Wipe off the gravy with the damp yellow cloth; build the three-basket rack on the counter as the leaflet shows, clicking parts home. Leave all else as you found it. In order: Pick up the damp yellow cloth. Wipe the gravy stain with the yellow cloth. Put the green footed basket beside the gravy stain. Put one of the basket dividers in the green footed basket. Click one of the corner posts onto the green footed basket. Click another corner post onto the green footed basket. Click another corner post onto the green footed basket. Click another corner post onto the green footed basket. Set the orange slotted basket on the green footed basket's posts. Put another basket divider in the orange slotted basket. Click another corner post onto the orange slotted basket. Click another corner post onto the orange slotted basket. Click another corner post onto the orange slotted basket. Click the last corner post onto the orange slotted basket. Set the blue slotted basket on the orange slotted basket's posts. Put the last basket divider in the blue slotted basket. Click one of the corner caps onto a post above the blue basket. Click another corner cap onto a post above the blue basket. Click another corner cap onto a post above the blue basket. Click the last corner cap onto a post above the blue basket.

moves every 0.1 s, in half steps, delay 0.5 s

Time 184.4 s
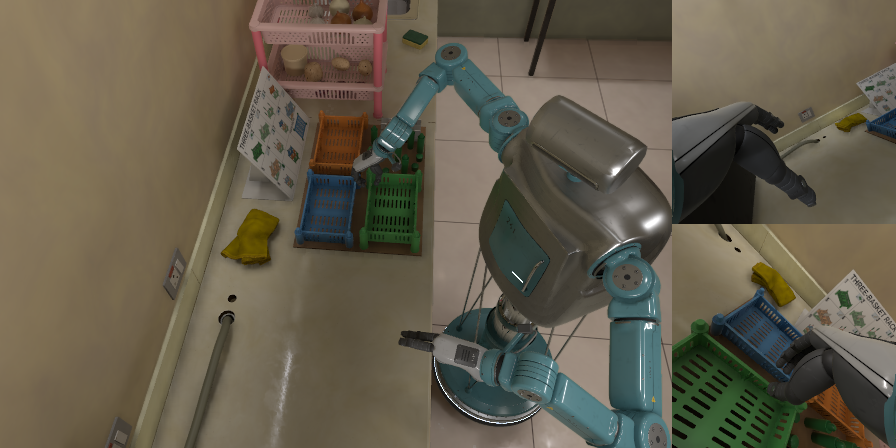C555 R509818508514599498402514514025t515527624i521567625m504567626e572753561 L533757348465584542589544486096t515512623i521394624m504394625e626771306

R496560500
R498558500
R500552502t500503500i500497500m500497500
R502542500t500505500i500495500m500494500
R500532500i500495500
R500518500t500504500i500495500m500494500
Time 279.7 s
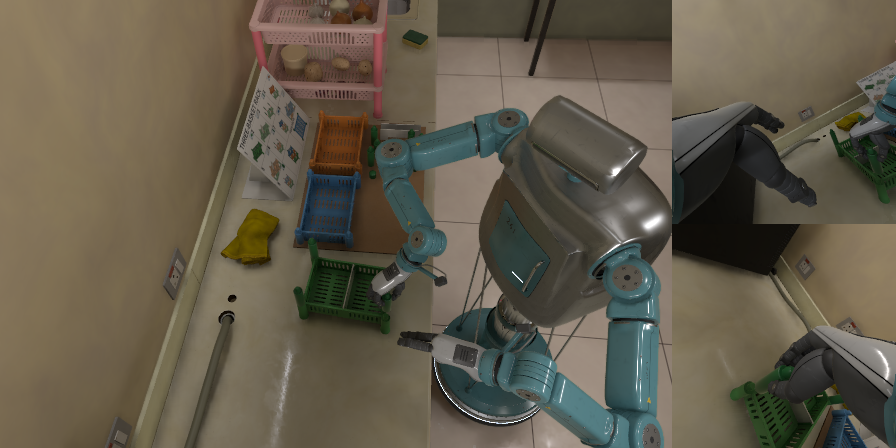C555 R515810401500600500405500469017t515529624i520561625m504561625e525766482 L533757348466584541589543485096t516513623i521396625m504393625e624773306

hold
hold
hold
Rt502518494
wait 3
R502508498499500504500t504524492i500481492m500495498
R504516498495500507500t504526491m500494498
R504522498i499481492
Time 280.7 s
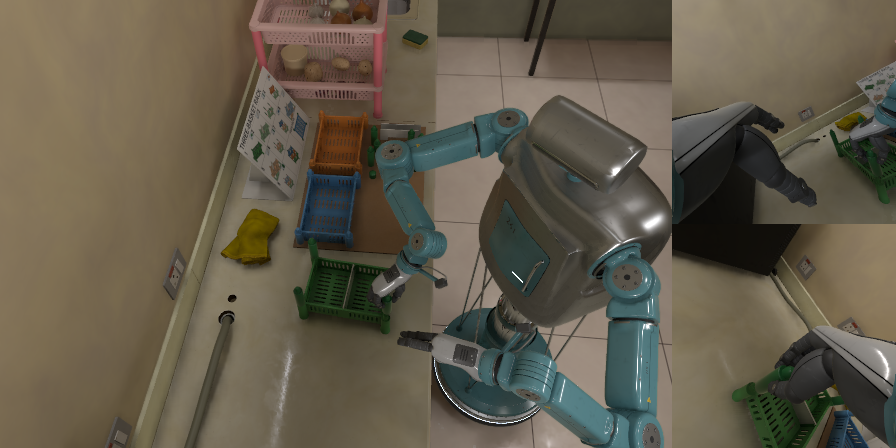C555 R515811401500600500405500469017t515529624i520561625m504561625e525767481 L533757349466584541589543485096t516513623i521396625m504393625e624773306

R500522500498500502500i497481492
R500524500t504523493i497483493m501495498
R500528500t503518494i498486494m501496498
R500530502
R500530502m500497499
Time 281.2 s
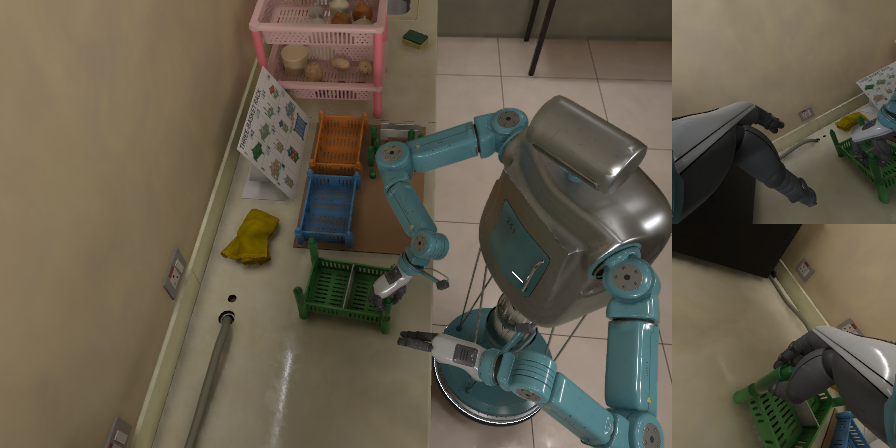C555 R516813401497600498405496469016t514529624i523560625m504561625e525768481 L533757349466584541589543485096t516513623i521396625m504393625e624773306

R500526502e502506502
R502526502t504520494i499484494m500496499
Rt504523492i499483493m500495498
Rt504525491i498483494m500492497
Rt504526491
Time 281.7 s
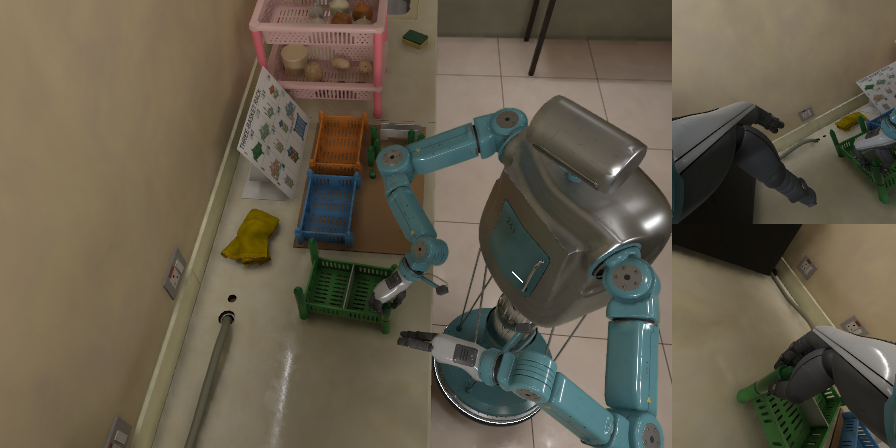C555 R516820401496600497405496469017t514528624i521560625m505561625e526772482 L533757349466584541589543485096t516513623i521396625m504393625e624773306

R502522502t504525491
Ri499482493
Rt504520494i500485495m501494498
R502512502t501508498i500494498m500497499
R502502500t500499500i499500500m500501500
R500500500t500499500i499501500
Rt500498500i499502500m500501500
